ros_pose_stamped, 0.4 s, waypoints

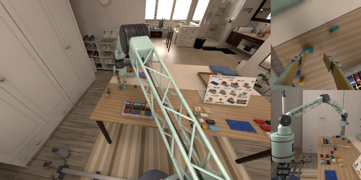R 882 487 89, -2 -1 -100, -54 -84 2, 72. Base. Camera 63 221 783, 73 10 -67, 13 -99 0
pose: {position: {x: 0.8821, y: 0.4874, z: 0.0892}, orientation: {x: 0.960, y: -0.281, z: -0.007, w: 0.008}}
gripper: {position: 0.0720}
base: {forward: 0.0000, left: 0.0000, turn_left: 0.000}

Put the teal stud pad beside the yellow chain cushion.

pose: {position: {x: 0.9128, y: 0.5168, z: 0.0825}, orientation: {x: 0.971, y: -0.240, z: -0.001, w: -0.002}}
